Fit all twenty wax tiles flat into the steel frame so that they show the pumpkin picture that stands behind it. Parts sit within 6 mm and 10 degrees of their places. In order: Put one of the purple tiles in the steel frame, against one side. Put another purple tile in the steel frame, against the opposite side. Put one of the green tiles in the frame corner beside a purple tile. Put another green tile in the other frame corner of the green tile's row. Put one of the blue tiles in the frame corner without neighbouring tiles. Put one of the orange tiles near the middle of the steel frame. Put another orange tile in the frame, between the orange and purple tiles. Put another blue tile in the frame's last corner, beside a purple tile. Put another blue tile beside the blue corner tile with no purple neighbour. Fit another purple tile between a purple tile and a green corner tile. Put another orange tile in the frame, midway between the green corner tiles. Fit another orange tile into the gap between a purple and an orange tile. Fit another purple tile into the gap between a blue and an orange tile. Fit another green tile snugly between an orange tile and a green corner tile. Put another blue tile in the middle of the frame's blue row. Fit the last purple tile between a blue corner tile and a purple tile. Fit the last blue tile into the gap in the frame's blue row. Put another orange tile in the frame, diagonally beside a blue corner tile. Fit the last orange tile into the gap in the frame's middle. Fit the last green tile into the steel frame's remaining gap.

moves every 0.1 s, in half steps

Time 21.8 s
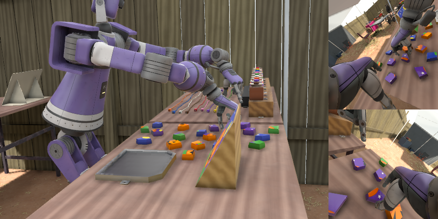C511 R560594602500600500599500489029t515516625i515577626m506543574r490540566e489525548 L572574647500600500450500587072t515512623i515394624m506457575r490460566e504525713

R499524504
R500520500
R500512500t500504500i501496500
R500506500t500509500i501490500
R500504500t499513500i500487500
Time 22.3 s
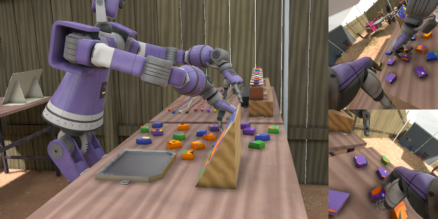C511 R560598603500600500599500489023t515520625i515573626m506543574r490540566e489528549 L572574647500600500450500587072t515512623i515394624m506457575r490460566e504525713

Rt500512500i500487500
Rt500502499i500497499
Rt501506498i501493498m500500498r500500498
Rt502511496i502489496m500500497r500500497
Rt501512497m500500497r500500497
